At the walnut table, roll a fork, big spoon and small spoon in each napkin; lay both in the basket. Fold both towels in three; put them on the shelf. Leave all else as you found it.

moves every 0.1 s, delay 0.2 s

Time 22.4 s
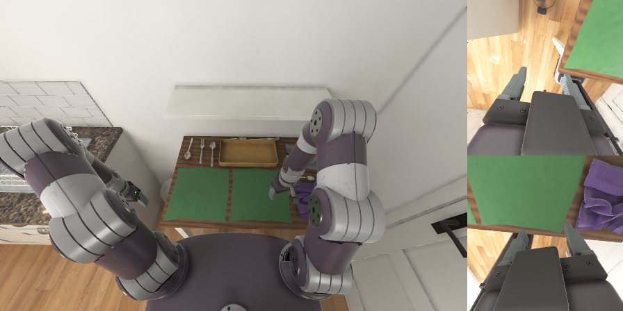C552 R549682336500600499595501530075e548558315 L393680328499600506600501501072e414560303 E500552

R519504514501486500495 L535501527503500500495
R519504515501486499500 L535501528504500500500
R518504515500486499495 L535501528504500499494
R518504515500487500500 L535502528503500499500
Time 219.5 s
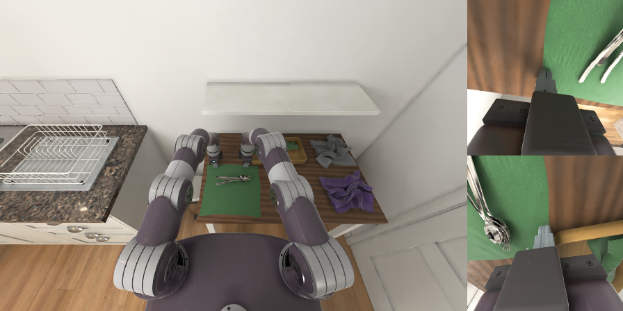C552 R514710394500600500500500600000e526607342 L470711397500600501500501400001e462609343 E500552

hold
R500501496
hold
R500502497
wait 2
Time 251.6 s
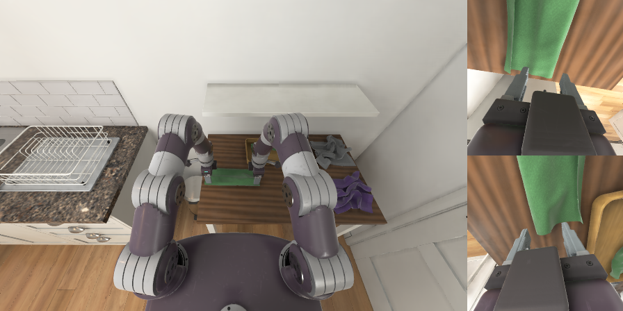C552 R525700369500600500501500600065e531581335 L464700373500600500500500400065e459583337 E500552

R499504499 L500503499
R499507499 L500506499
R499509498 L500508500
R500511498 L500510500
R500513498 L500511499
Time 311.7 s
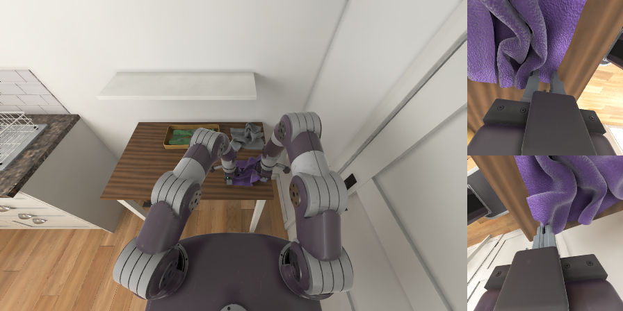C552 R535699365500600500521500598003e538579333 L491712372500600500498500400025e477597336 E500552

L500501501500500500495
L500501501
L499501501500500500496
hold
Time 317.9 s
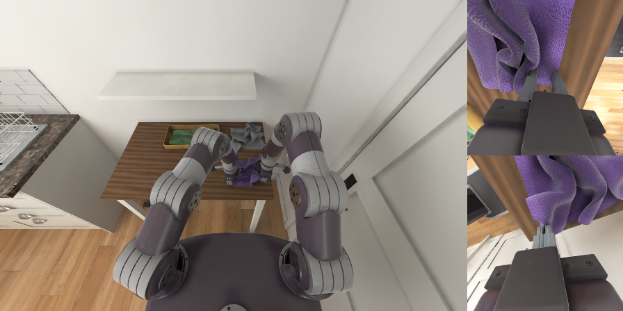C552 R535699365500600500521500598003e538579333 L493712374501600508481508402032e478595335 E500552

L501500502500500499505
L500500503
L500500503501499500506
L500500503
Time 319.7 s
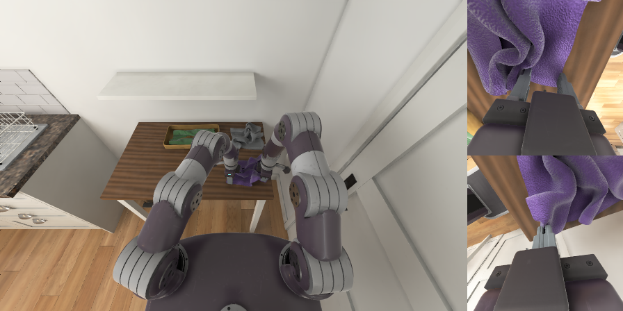C552 R535699365500600500521500598003e538579333 L493712377501600501481501402054e477599337 E500552

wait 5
L499502499
hold
L500501499500500500496
hold
L499502499
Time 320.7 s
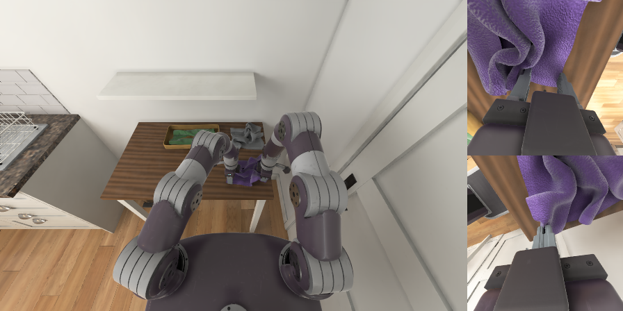C552 R535699365500600500521500598003e538579333 L493712377501600501481501402054e477600337 E500552

hold
L500502499500500500496
hold
hold
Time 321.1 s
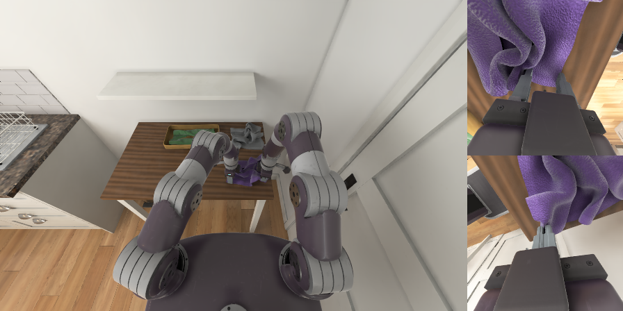C552 R535699365500600500521500598003e538579333 L494712377501600501481501402049e477600337 E500552

hold
L499501499499500500496
hold
hold
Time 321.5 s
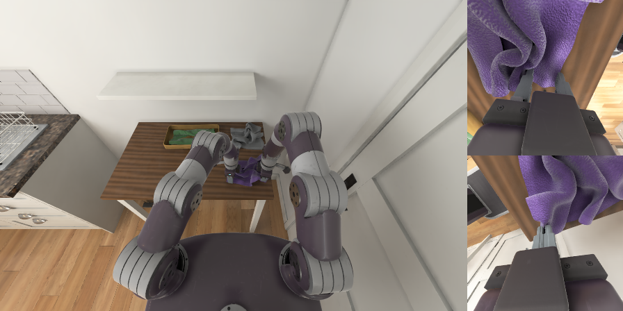C552 R535699365500600500521500598003e538579333 L494712377501600501481501402042e477600337 E500552

L499502499
L499502499500500500496
hold
hold
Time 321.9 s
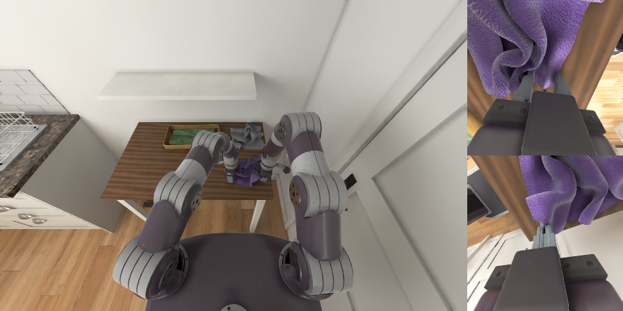C552 R535699365500600500521500598003e538579333 L494712377501600500481500402038e477600337 E500552

hold
L499501499500500501495
hold
L500502499
hold
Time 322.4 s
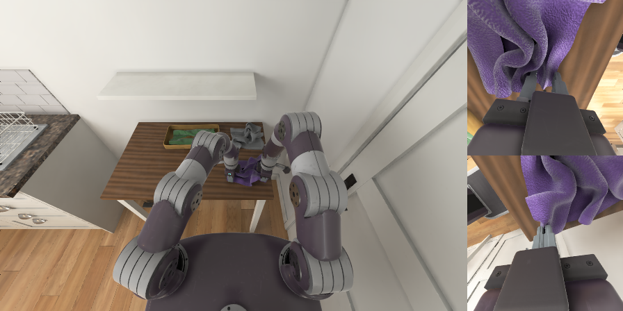C552 R535699365500600500521500598003e538579333 L494712377500600501481501402033e477600337 E500552

L499501499500500500496
hold
hold
L499502499
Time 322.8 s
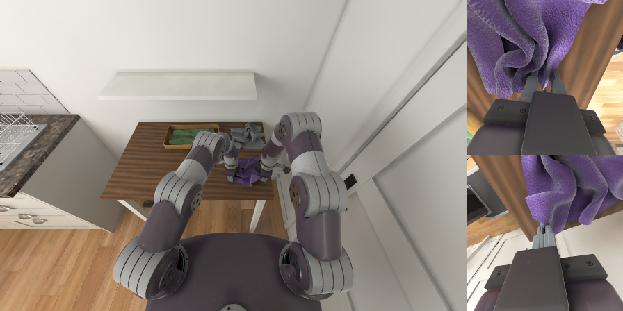C552 R535699365500600500521500598003e538579333 L494712378500600501481501402029e477600337 E500552

L500502499500500500496
L500501500
hold
L499502499
hold
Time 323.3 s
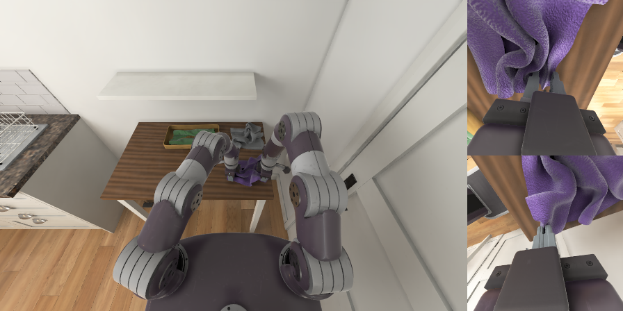C552 R535699365500600500521500598003e538579333 L494712378500600501481501402025e478600337 E500552

hold
L499501499500500500496
hold
L500502499499500500497
hold
L499501499500500500497
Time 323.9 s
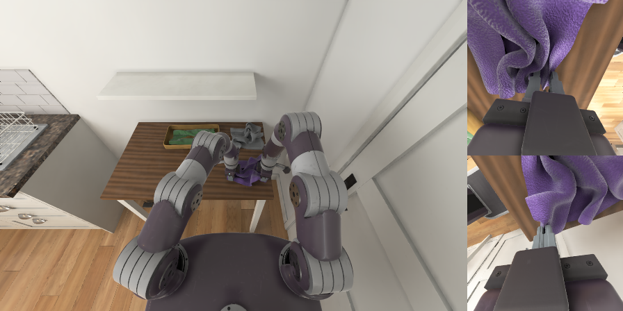C552 R535699365500600500521500598003e538579333 L494712378500600501481501402019e477600337 E500552

hold
L499502499500500500496
hold
hold
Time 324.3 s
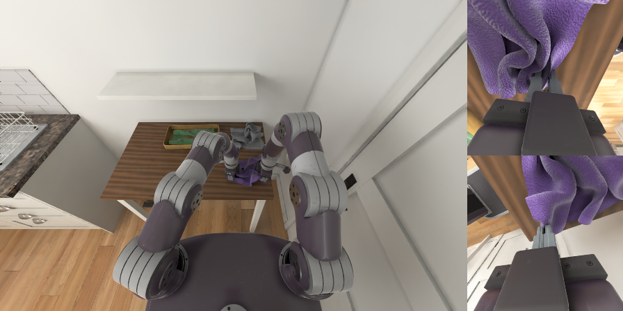C552 R535699365500600500521500598003e538579333 L494712378500600500481500402014e477601337 E500552

L500502499
L500502499500500500495
L499502500
hold
hold
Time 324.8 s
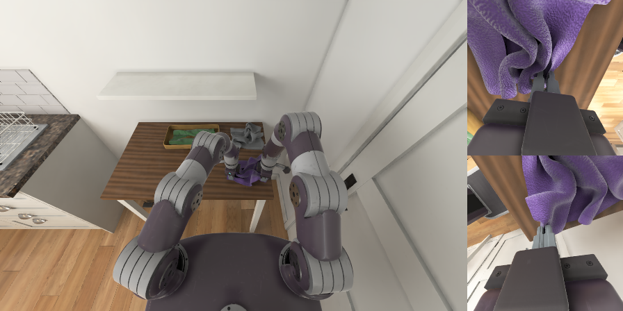C552 R535699365500600500521500598003e538579333 L494712378500600500481500402009e477601337 E500552

L500501499500500500497
hold
L500502500
hold
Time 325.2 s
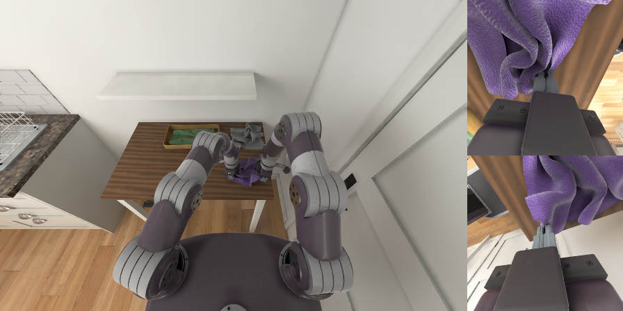C552 R535699365500600500521500598003e538579333 L494712378500600500481500402006e477601337 E500552

L499502499500500500497
hold
L500501499
hold
L499502499
hold
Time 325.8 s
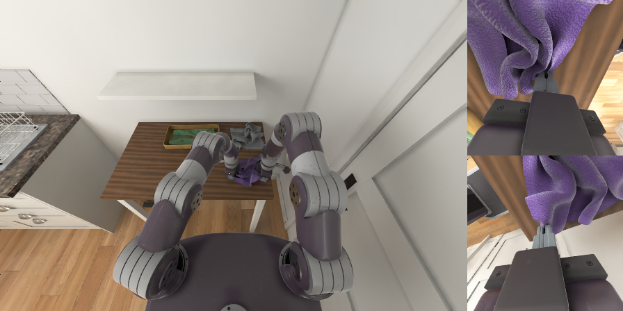C552 R535699365500600500521500598003e538579333 L494712379500600500481500402005e477601337 E500552

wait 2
R499497499 L499498498500499500500
R499494499500499500500 L498493497
R498491499500498500500 L497485494500498500500
R498488498500498500500 L496477492500497500500
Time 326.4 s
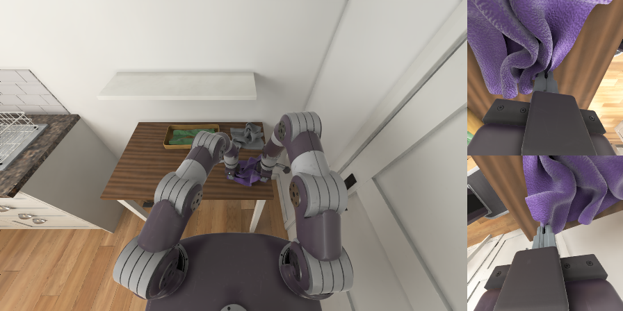C552 R535698365500600500521500598003e538578333 L494712378500600500481500402005e477601337 E500552

R497485498500498500500 L495473491500497500500
R497483498500497500500 L494471490499497501500
R497483498500497500500 L494470491499497501500
R497483499500497500500 L494470491500497500500
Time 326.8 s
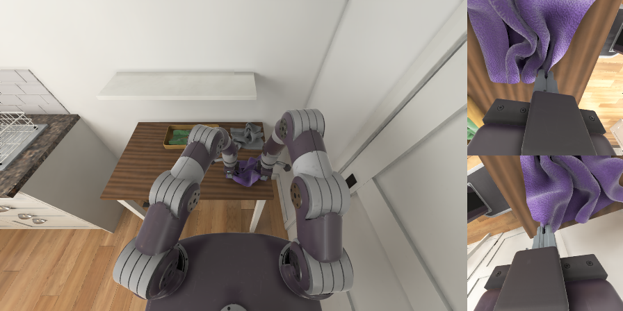C552 R534693364500600500519500598003e537575331 L492703376501600501484501401005e476591335 E500552

R497481498500497500500 L493470491500497500500
R496479498501497500500 L491470492500497500500
R496477498502497500500 L490470493501497500500
R496475498502497500500 L489470493501497500500
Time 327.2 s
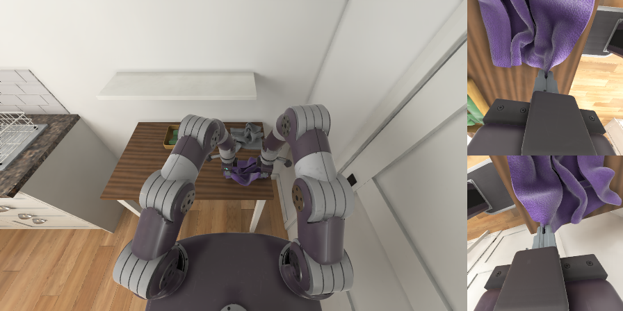C552 R533686364500600500514500599003e537569327 L489690372500600501489501401005e474579330 E500552

R495474497501497500500 L488471494501498500500
R495474498502497500500 L488471494502498499500
R496474498502497500500 L488471494502498499500
R496474497502497500500 L487471494502498500500
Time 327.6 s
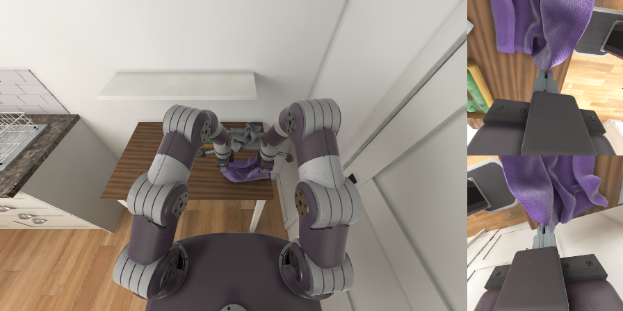C552 R532675364500600503510497599003e536561321 L485678370501600503493503400005e470568325 E500552

R495474497502497500500 L487471494502498500500
R495474497502497500500 L488472494501497500500
R495473498502497500500 L488472494501497500500
R496474498502497500500 L488472494502498500500
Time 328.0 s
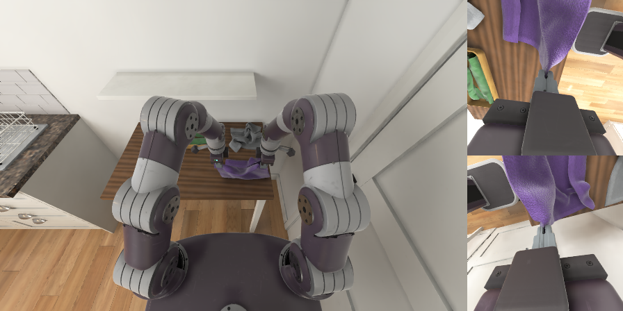C552 R530664363499600507506494600003e536554314 L479665367502600507495507400005e465558317 E500552

R496476498501497500500 L489473495502498499500
R496479498501498501500 L491477495501498499500
R497485498501499501500 L493483496501499500500
R499490498501499500500 L495489498
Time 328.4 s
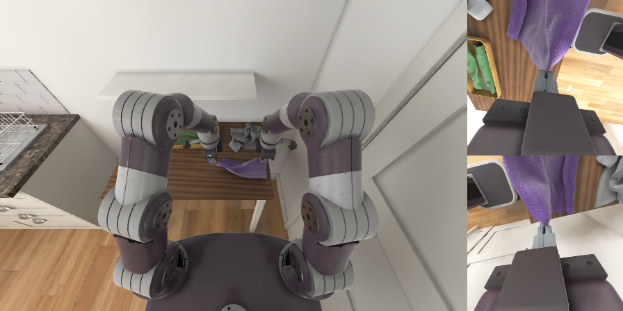C552 R528653363499600509501491600003e536548307 L474653365502600509499509400005e460550310 E500552

R500495499 L498494499
L500498499500499500500
R500499500
hold
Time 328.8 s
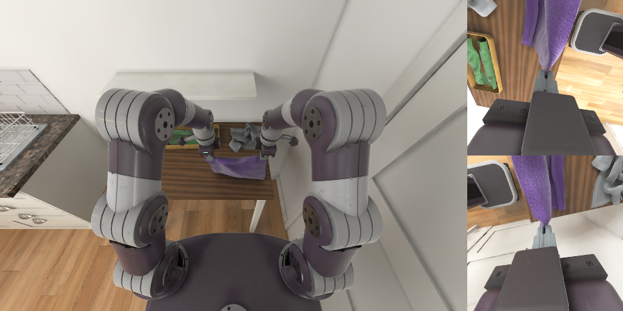C552 R527649362498599510500490599003e537546304 L472648364502599510500510400005e458547306 E500552

hold
hold
hold
hold
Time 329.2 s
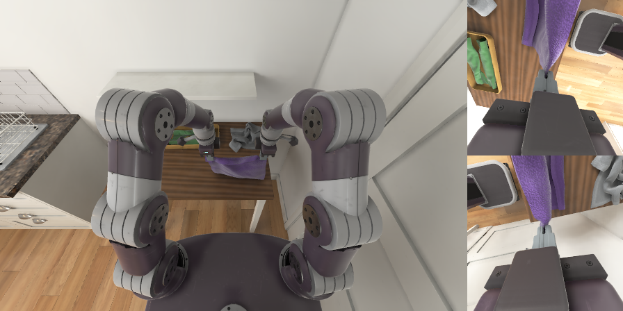C552 R527649363498599510500490599003e537546304 L472648364502599510500510400005e459547306 E500552

hold
hold
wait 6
R501495498501499500500 L501496498502500500500
R504490497502499500500 L503491498
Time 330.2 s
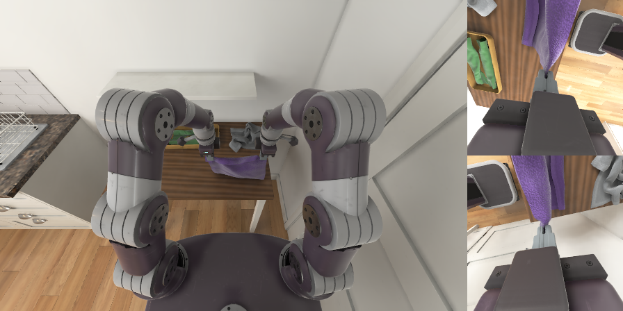C552 R527649363498599510500490599003e537546304 L472648364502599510500510400005e459547306 E500552

R507484495504500500500 L505486496503500500500
R509480494505500499500 L507481495505500499500
R511475494505500499500 L509478494506500499500
R513473494506500499500 L510475494506500499500
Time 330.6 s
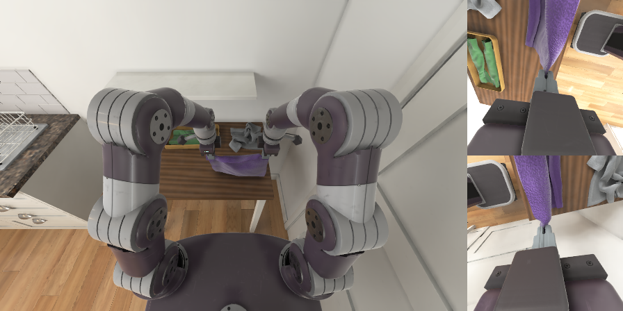C552 R529644361498599515500485599003e538544300 L474644363502599514500514401005e459546303 E500552

R513472494506500499500 L510474494506500499500
R512472494506500500500 L509475494506500500500
R511472493506500500500 L508475493506500500500
R510471492506500499500 L507473492507500499500
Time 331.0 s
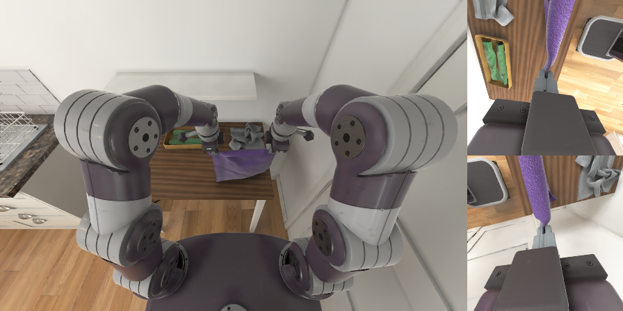C552 R535632360499597523500477597003e540539289 L478633361504597523500523403005e458541294 E500552

R507471490506500499500 L506473490507501499500
R505471489507500500500 L503473489506501499500
R503472487507500500500 L501473488506500499500
R501472487506500500500 L501472488507500499500
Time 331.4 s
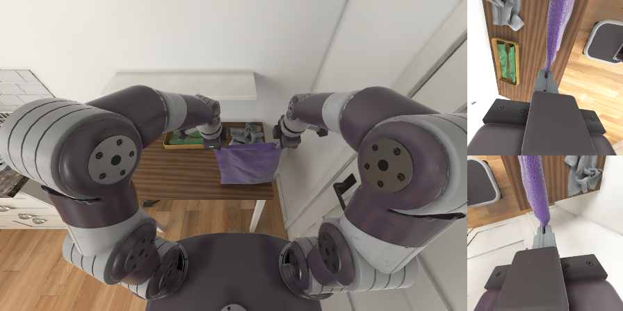C552 R538620356499595532500468595003e542536277 L481622358505594532500533405005e456537283 E500552

R500474488505500500500 L500474488506501499500
R500477489505500500500 L500477489505500499500
R500484492504500500500 L499484492504500500500
R500489495503500500500 L500489495503500500500
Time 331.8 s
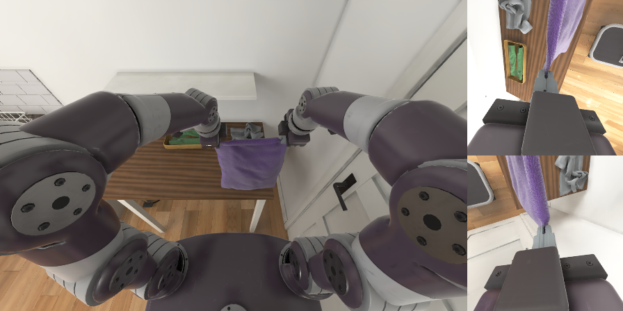C552 R539608352499591541500459591003e543534264 L481610353507591541500541409005e451535272 E500552

R500494498 L500494498
hold
hold
hold
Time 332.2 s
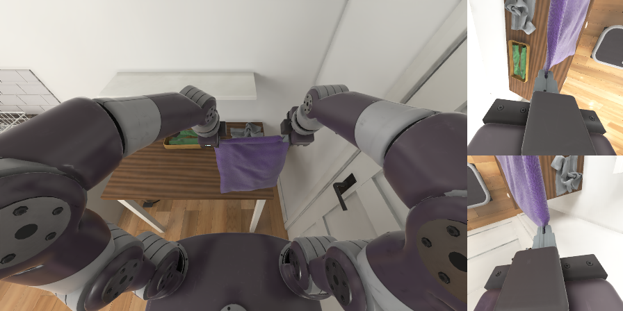C552 R539605350499590544500456590003e543535257 L481606351507590544500544410005e449534267 E500552

hold
hold
L499500500
hold
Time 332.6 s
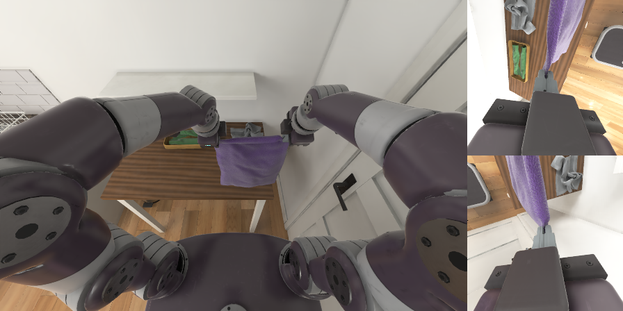C552 R539605350499590544500456590003e543535257 L481607351507590544500544410005e449534267 E500552

hold
L500499500
hold
hold
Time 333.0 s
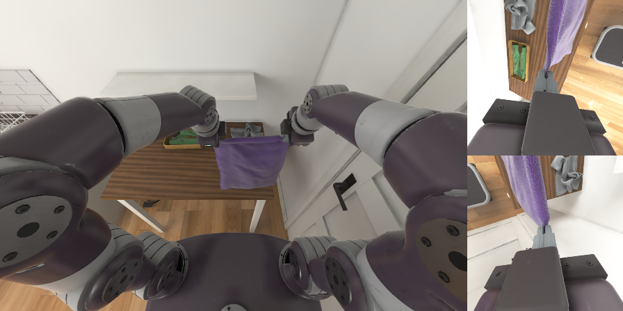C552 R539605350499590544500456590003e543535257 L481607351507590544500544410005e449534267 E500552

hold
hold
hold
hold
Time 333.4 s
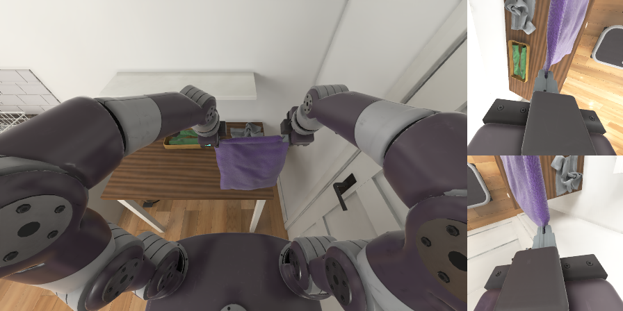C552 R539605350499590544500456590003e543535257 L481607351507590544500544410005e449534267 E500552

hold
hold
hold
hold
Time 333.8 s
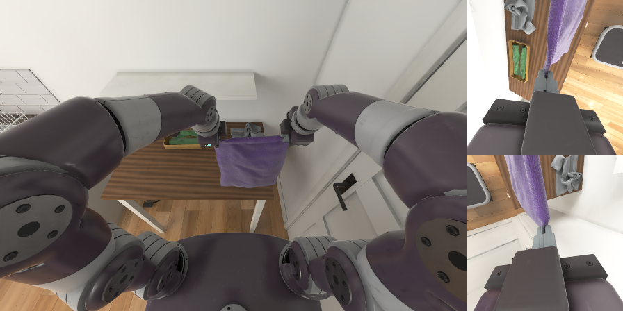C552 R539605350499590544500456590003e543535257 L481607351507590544500544410005e449534267 E500552

hold
hold
hold
hold
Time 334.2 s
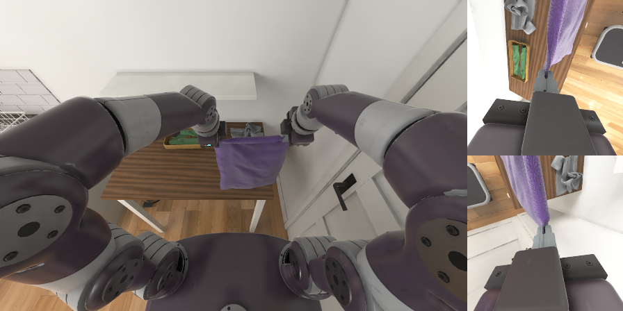C552 R539605350499590544500456590003e543535257 L481607351507590544500544410005e449534267 E500552

hold
hold
hold
hold
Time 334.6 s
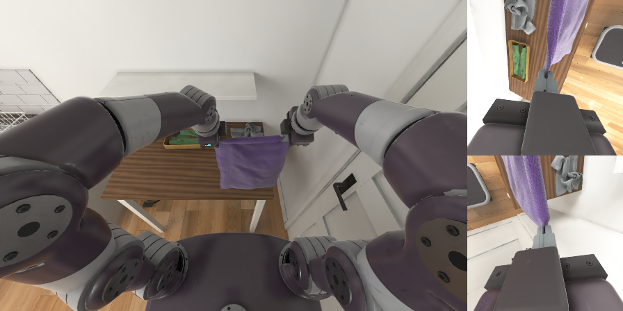C552 R539605350499590544500456590003e543535257 L481607351507590544500544410005e449534267 E500552

hold
hold
hold
hold
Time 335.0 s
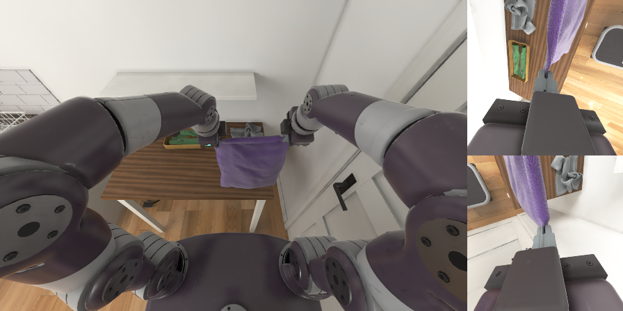C552 R539605350499590544500456590003e543535257 L481607351507590544500544410005e449534267 E500552

hold
hold
hold
hold
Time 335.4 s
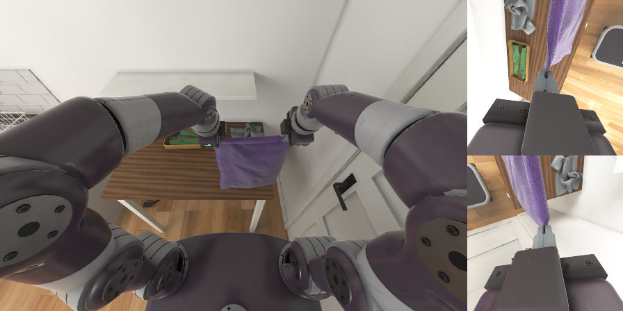C552 R539605350499590544500456590003e543535257 L481607351507590544500544410005e449534267 E500552

hold
hold
hold
hold
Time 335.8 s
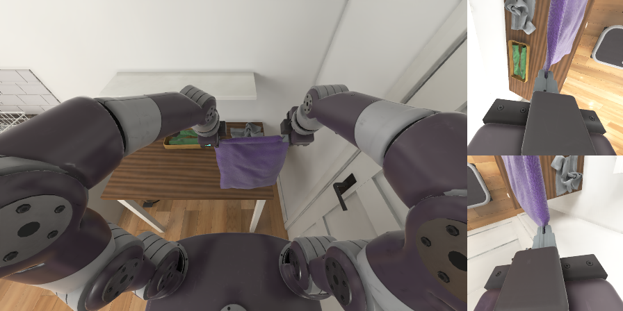C552 R539605350499590544500456590003e543535257 L481607351507590544500544410005e449534267 E500552

hold
hold
R499501497 L499501497
R498503493499500500500 L498502493499500500500
R497506488497500500500 L496504489498500501500
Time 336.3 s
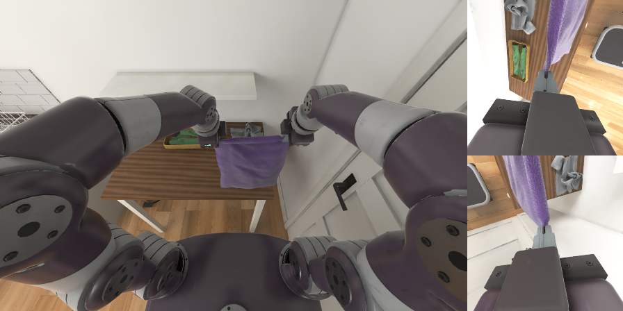C552 R539605349499590544500456590003e543535257 L481607351507590544500544410005e449534267 E500552

R496508485496500500500 L495506485497500501500
R495510483496500500500 L495507482496500501500
R495513481495501500500 L495508481495500501500
R495515483494500500500 L496511483494500500500
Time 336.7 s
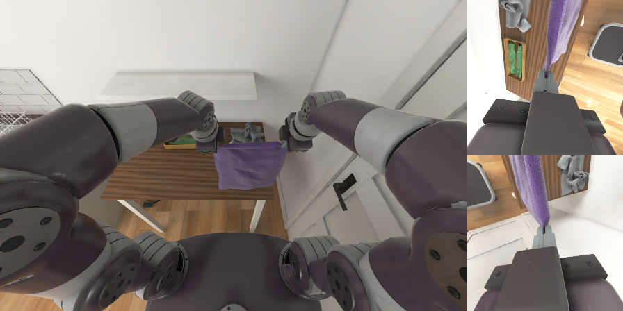C552 R538608344499592540500460592003e544535256 L480609346506591541500541409005e448534265 E500552

R496517486494500500500 L497514486494500500500
R498519491494500500500 L498518491495500501500
R499520496495500500500 L499520496495500501500
R500519502495500500500e498496519 L499518502495500501500
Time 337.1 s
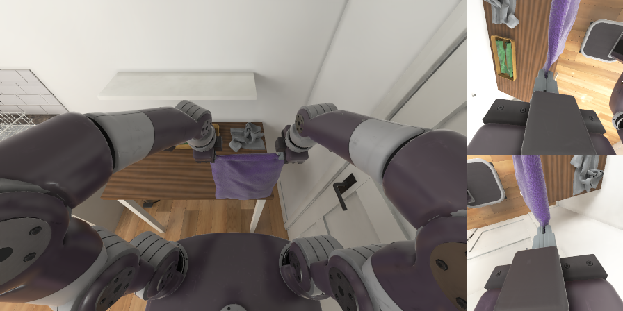C552 R536615338499594533500467594003e544535255 L478615340505594533500533406005e448534263 E500552

R500517507496500499500e497497522 L499517506496500501500
R500514512e497499523 L500514512498500500500
R499510517499500500500e497500523 L500510517499499500500
R500507520e497501525 L499507519
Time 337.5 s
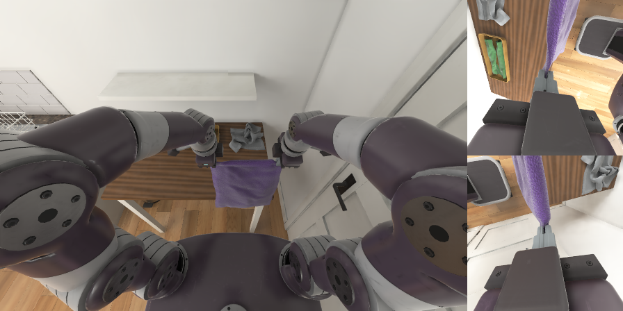C552 R536624339500596526500474596003e543535262 L478624341504596527499527404005e450535269 E500552

R500506521e497501525 L500506521e504503511
R500506521500500500500e499501513 L500506522499500500500e507505523
R500506521e498504525 L499507521e505502515
R500507521499500500500e499501515 L500508521e507505523
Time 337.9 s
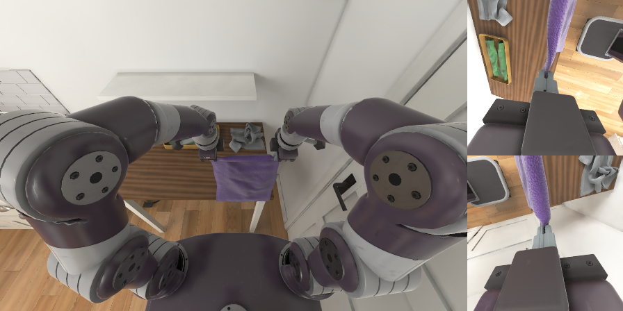C552 R536627348499597525500475597003e542535273 L478627350504596526500526404005e454536278 E500552

R499508520e498504526 L500508520499500501500e504502513
R500510519e498505525 L500510518e506508522
R500512518499500500500 L499511518e505508521
R500512517 L499512518500500500500e505509521
